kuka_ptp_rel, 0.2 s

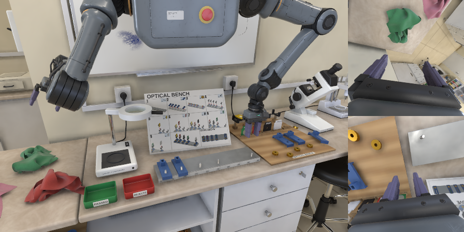R joints 30 80 -114 124 -8 -42 90, 75 -355 85, 0 0 -100, -15 99 0, 38. L joints -41 17 33 129 14 -88 0, 191 592 257, 0 57 -82, -48 72 50, 94. Torso joints 578. Base. Camera -766 142 562, 91 -13 -39, -14 -99 -2

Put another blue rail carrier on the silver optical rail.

R: PTP_REL {A1 1.20, A2 5.42, A3 2.30, A4 -4.55, A5 -2.90, A6 9.46, A7 -1.90}
